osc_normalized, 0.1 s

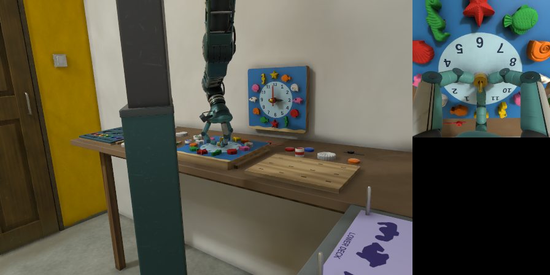R 107 372 36, 0 0 -100, -20 98 0, 30, tips 0 -23 137, 20 11 136, -20 12 137. Base. Camera -71 -733 325, 11 97 -22, 99 -13 -6

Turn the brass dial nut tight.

[-0.003, -0.001, 0.002, -0.002, -0.010, 0.304, 0.60, 0.000, 0.000, 0.000, 0.000, 0.000, 0.000, 0.000, 0.000, 0.000, 0.000, 0.000, 0.000]
